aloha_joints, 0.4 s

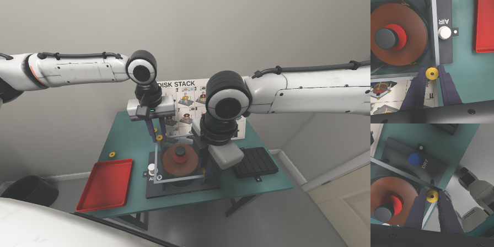R joints 104 14 -95 113 102 -83 148, 328 2 1000, 0 0 -100, -78 -63 0, 23. L joints 101 47 -96 115 98 -89 -87, 408 190 998, 0 0 -100, -44 90 0, 25. Torso joints 394. Base. Head 15 45. Camera 149 21 1366, 69 18 -71, 25 -97 0
[1.767, 0.827, -1.680, 1.999, 1.702, -1.551, -1.520, 0.19, 1.815, 0.245, -1.663, 1.965, 1.779, -1.449, 2.584, 0.18, 0.394, 0.000, 0.000, 0.000, 0.255, 0.783]

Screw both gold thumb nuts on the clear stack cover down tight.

[1.751, 0.829, -1.660, 1.995, 1.704, -1.563, -1.827, 0.28, 1.842, 0.244, -1.688, 1.966, 1.796, -1.424, 2.878, 0.31, 0.394, 0.000, 0.000, 0.000, 0.254, 0.783]
